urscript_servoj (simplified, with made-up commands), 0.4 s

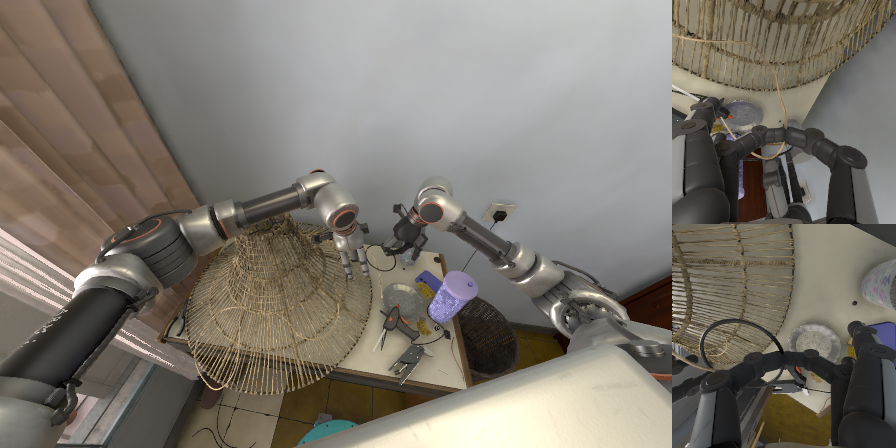R joints 28 49 -30 122 72 -98 132, 501 -294 181, 1 29 -96, 13 -95 -29, 0, tips 0 -9 129, 23 78 145, 0 6 131, -23 78 145. L joints 76 -1 -84 76 -113 73 66, 523 -177 216, 21 -30 -93, 95 -15 26, 0, tips 0 9 129, 23 -77 145, 0 -3 131, -23 -78 145. Torso joints 768. Base. Head -14 45. Camera 129 -20 741, 69 -17 -71, -24 -97 0
right: servoj([0.4830, 0.8527, -0.5272, 2.1219, 1.2485, -1.7086, 2.3017])
right: rq_move(255)
right: set_thumb([0.000, -0.009, 0.129])
right: set_index([0.023, 0.078, 0.145])
right: set_middle([0.000, 0.006, 0.131])
right: set_ring([-0.023, 0.078, 0.145])
left: servoj([1.3201, -0.0202, -1.4685, 1.3329, -1.9764, 1.2695, 1.1577])
left: rq_move(255)
left: set_thumb([0.000, 0.009, 0.129])
left: set_index([0.023, -0.077, 0.145])
left: set_middle([0.000, -0.003, 0.131])
left: set_ring([-0.023, -0.078, 0.145])
set_torso([0.768])
set_base([0.000, 0.000, 0.0000])
set_head([-0.2442, 0.7844])

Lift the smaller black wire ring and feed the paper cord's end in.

right: set_thumb([0.000, 0.008, 0.115])
right: set_middle([0.000, -0.021, 0.107])
left: servoj([1.3151, -0.0239, -1.4730, 1.3391, -1.9814, 1.2684, 1.1682])
left: rq_move(254)
left: set_thumb([0.000, 0.003, 0.125])
left: set_index([0.023, -0.078, 0.145])
left: set_middle([0.000, 0.007, 0.124])
set_base([0.000, 0.000, -0.0001])
set_head([-0.2428, 0.7837])
